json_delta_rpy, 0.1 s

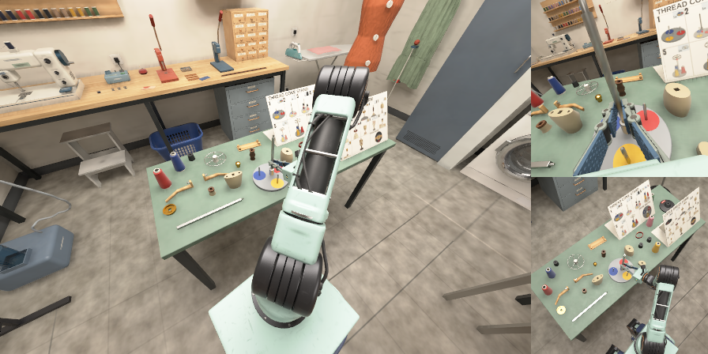R 459 -329 114, 93 0 -36, 0 -100 0, 12. Base. Camera -19 88 705, 54 -41 -74, -61 -79 0

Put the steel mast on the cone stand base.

{"arm": {"grip": 0.00}}
